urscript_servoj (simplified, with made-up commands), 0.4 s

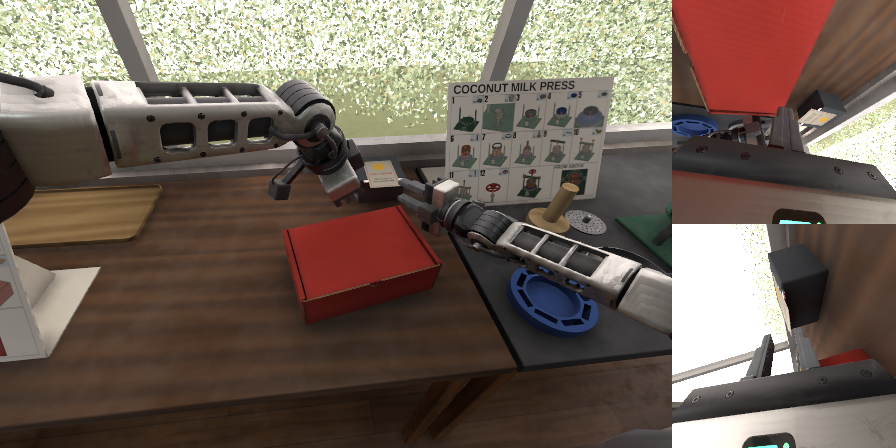R joints 23 54 -42 82 -149 -7 -64, 595 -325 95, 93 33 -17, -16 -5 -99, 30. L joints 97 -5 -106 66 -86 50 -14, 518 -164 176, 27 -39 -88, 96 11 25, 0. Torso joints 373. Base. Head -16 44. Camera 119 -23 510, 69 -20 -69, -28 -96 0
right: servoj([0.3963, 0.9446, -0.7260, 1.4310, -2.5927, -0.1282, -1.1086])
right: rq_move(186)
left: servoj([1.6865, -0.0925, -1.8436, 1.1584, -1.4993, 0.8805, -0.2367])
left: rq_move(255)
set_torso([0.373])
set_base([0.000, 0.000, 0.0000])
set_head([-0.2839, 0.7653])

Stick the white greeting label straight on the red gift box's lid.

right: servoj([0.3987, 0.9343, -0.7415, 1.4042, -2.4979, -0.1560, -1.2179])
left: servoj([1.6867, -0.0925, -1.8437, 1.1585, -1.4995, 0.8806, -0.2358])
